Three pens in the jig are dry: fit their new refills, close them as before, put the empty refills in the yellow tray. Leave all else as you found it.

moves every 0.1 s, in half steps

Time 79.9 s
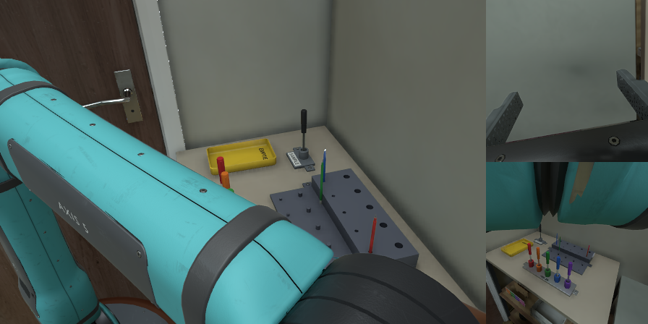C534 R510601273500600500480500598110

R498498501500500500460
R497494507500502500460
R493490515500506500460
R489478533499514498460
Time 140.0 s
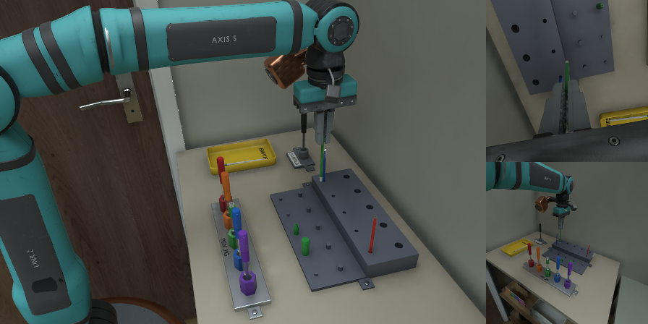C534 R533601421500600500402500480005

R434370459
R406396444
R388422432
R375452425
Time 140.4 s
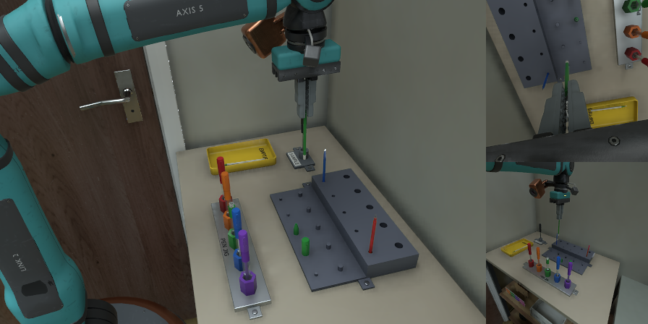C534 R521583414500600500402500480005

R369474419500500500500
R366492419
R364502420
R372522424
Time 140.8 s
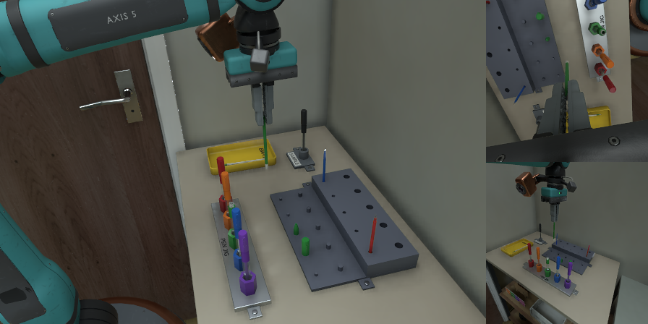C534 R501580401500600501402501480005

R386540434
R419550452
R453550472
R479534488
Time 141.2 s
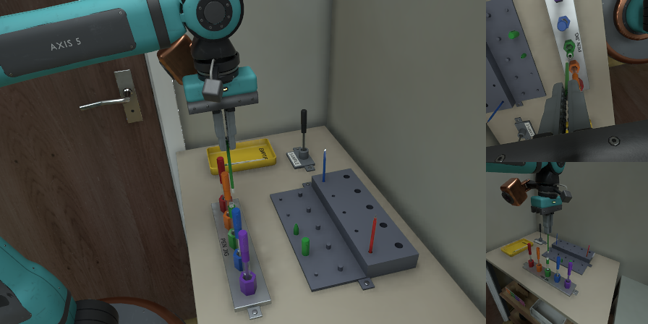C534 R486587393500600500402500480005

hold
R497506500
hold
hold
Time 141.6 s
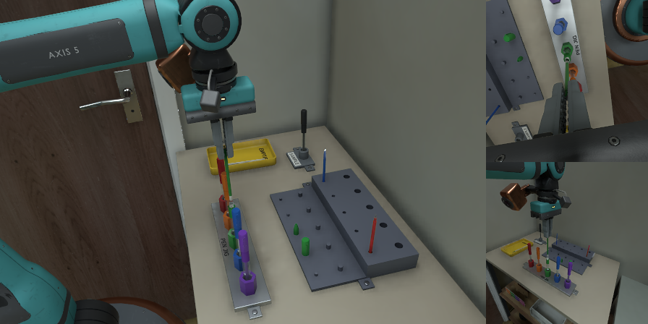C534 R486589392500600500402500480005

hold
R497500500
R497504500
R498508497
R499510498
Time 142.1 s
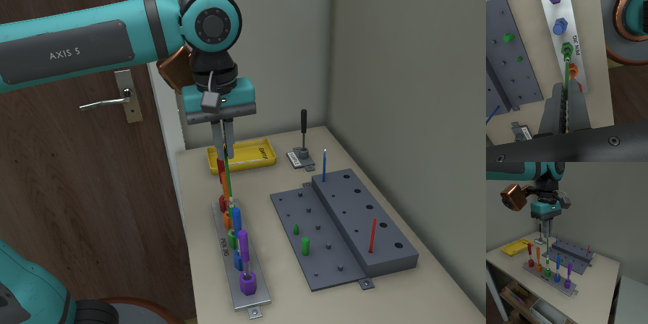C534 R486590392500600500402500480005

R499512498
R497510500
R497508500
hold
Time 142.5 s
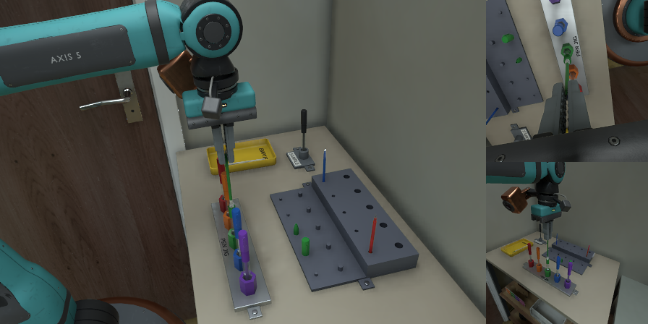C534 R486592392500600500402500480005

hold
hold
hold
R497510500
R497524500
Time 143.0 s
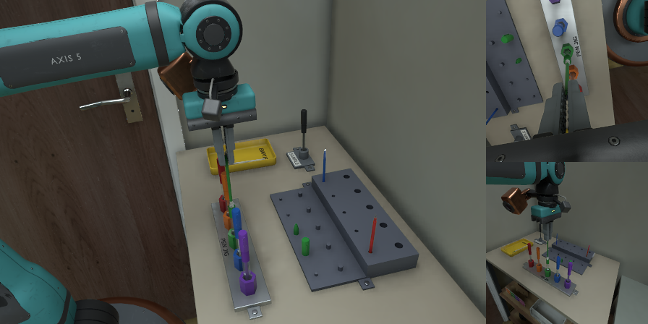C534 R486593392500600500402500480005

R497546500
R498564501
R498578501
R498584501
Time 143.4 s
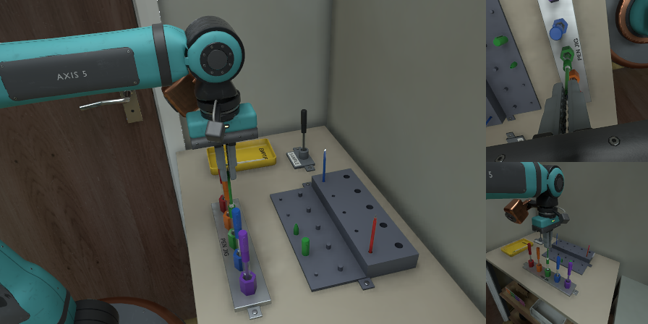C534 R486601392500600500402500480005

R497578500
R497568500
R497552500
R497538500500500500517
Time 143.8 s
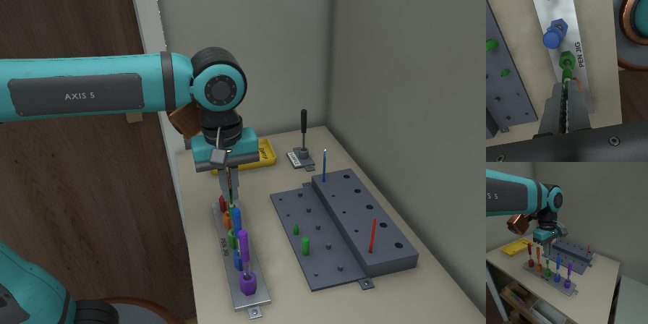C534 R486614392500600500402500480005

R497522500
hold
hold
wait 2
R497486500
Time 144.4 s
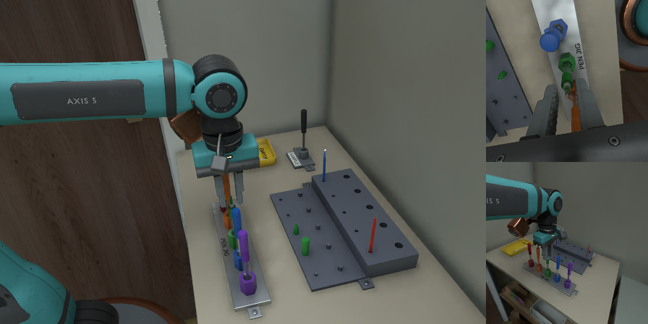C534 R485616392500600500402500480022

R498472501
R501450502
R511436502
R539440507
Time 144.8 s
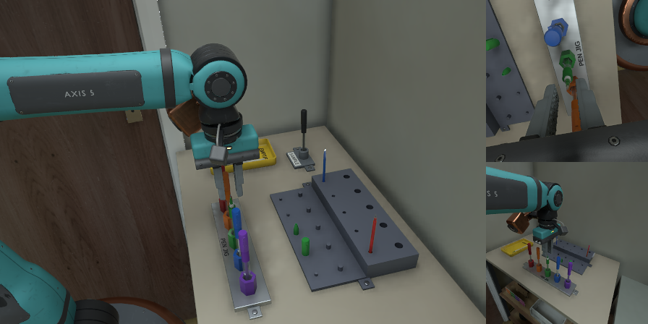C534 R486610393500600500402500480022

R571454513
R603482520
R619508526
R618540524
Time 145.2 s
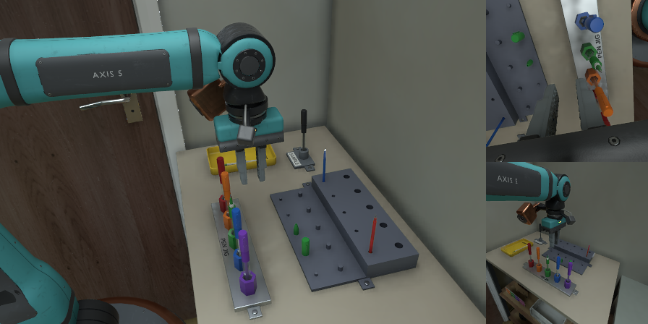C534 R499605395500600500402500480022

R607568522
R583594517
R561612513
R537618508
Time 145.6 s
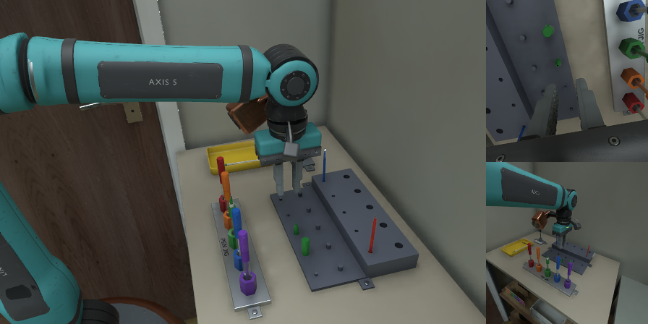C534 R514618398499600500402499480022

R521614505
R508592501
R501566502
R497538500
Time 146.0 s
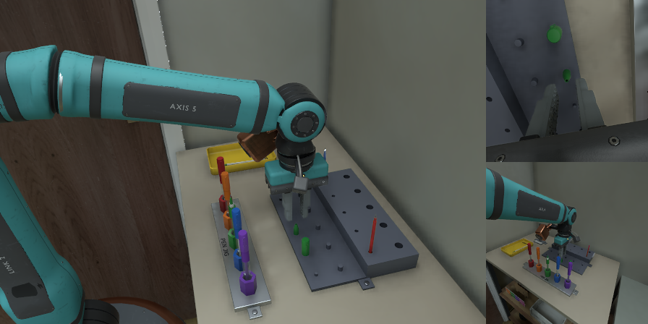C534 R517634399500600500402499480022

hold
hold
hold
hold
R500506500
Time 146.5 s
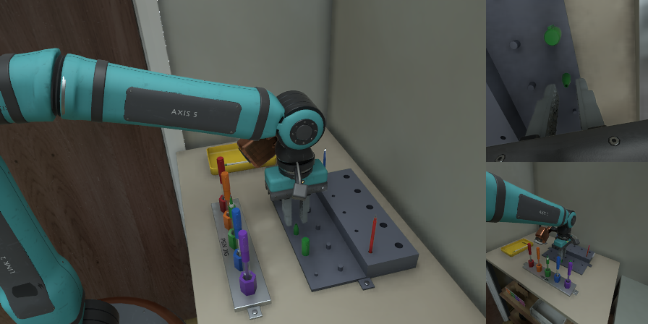C534 R517637399500600500402500480022

R500516500
R500528500
R500534500
R497534500
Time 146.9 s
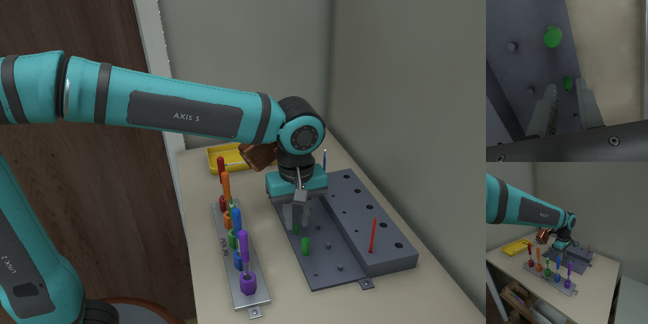C534 R517640399500600500402500480022

R497530500
R497520500
hold
hold
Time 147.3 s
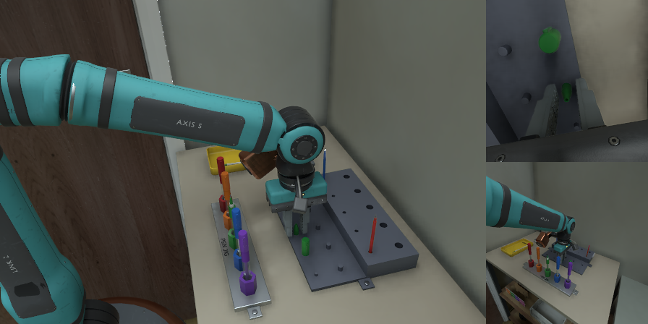C534 R517644399500600500402500480022

R500498500500500500487
hold
hold
R497498500
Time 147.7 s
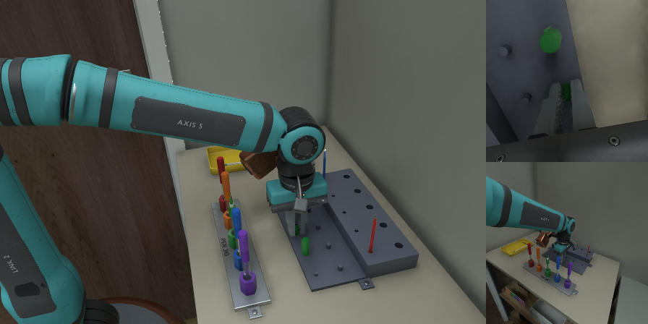C534 R517644399500600500402500480011

hold
hold
hold
R500484500
R500464500
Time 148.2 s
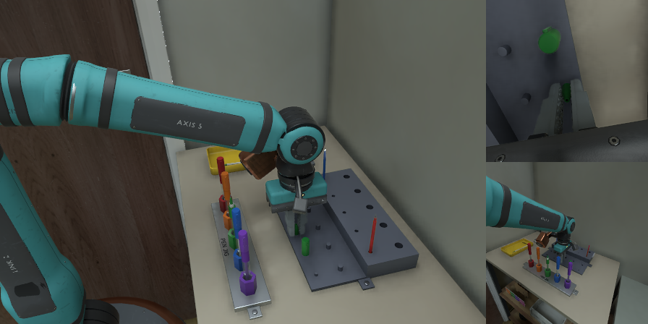C534 R517644399500600500402500480011

R499426498
R497394500
R494368499502496499500
R492352499500492500500
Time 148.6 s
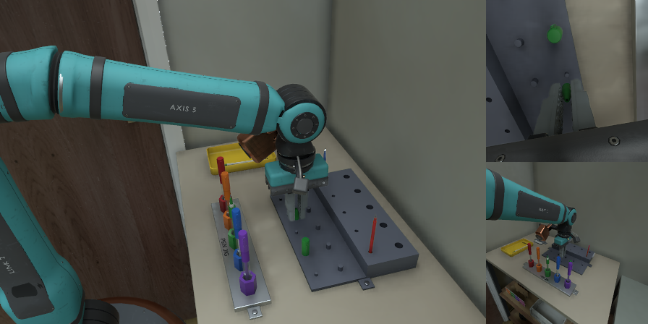C534 R517631399500600500402500480011

R483346497500484500500
R477352495500474500500
R468380493500464500500
R459416490500454500500
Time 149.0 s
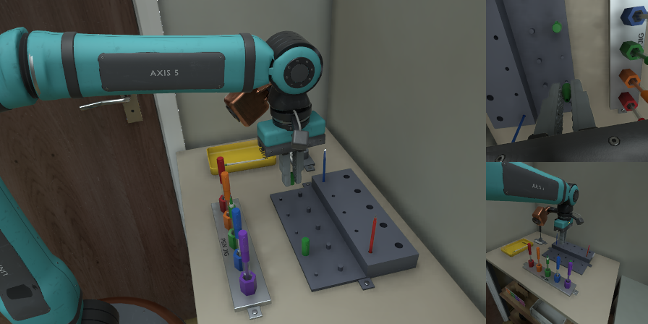C534 R514608398500600501405500469011

R454452491500450500500
R451478490500446500500
R451490490500446500500
R451496490500446500500
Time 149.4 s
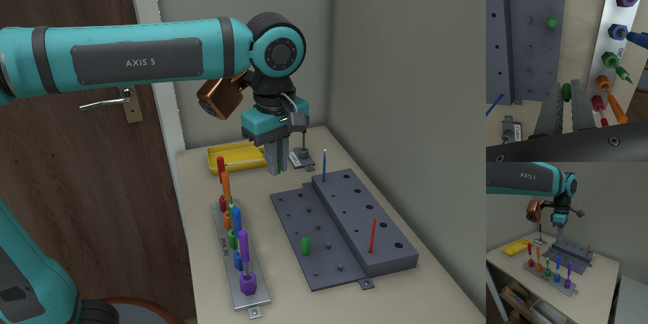C534 R508603397500600501415500447011

R451498490500446500500
R451498490500446500500
R451498490500446500500
R451498490500448500500
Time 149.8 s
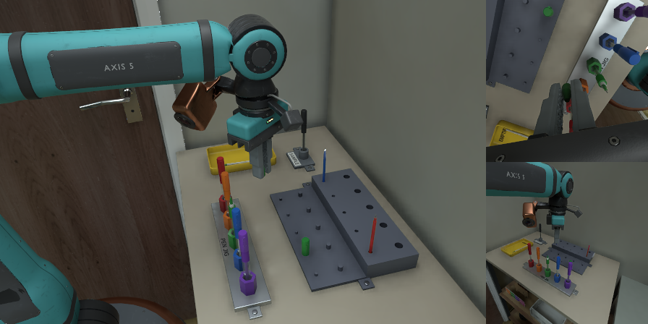C534 R501603396500600501434501425011

R451498490500448500500
R453498489499446498500
R451498490499446498500
R451502490498446501500
